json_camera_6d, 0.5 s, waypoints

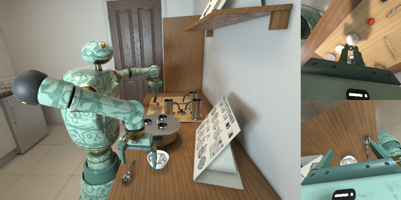R -44 238 617, 6 94 34, -98 0 20, 110. L 45 -39 1386, 6 94 33, 86 -21 46, 17. Base. Camera 1388, -6 -94 -33
{"right": {"position": [-0.044, 0.238, 0.617], "rotation": [-0.185, 0.341, -0.922, -0.981, -0.005, 0.195], "gripper": 0.110}, "left": {"position": [0.045, -0.039, 1.386], "rotation": [-0.501, -0.257, 0.826, 0.863, -0.215, 0.457], "gripper": 0.017}, "base": [0.000, 0.000, 0.000]}

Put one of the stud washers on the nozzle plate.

{"right": {"position": [-0.043, 0.238, 0.617], "rotation": [-0.185, 0.342, -0.921, -0.981, -0.005, 0.195], "gripper": 0.110}, "left": {"position": [0.050, -0.014, 1.233], "rotation": [0.180, -0.333, 0.925, 0.982, 0.007, -0.189], "gripper": 0.000}, "base": [0.000, 0.000, 0.000]}
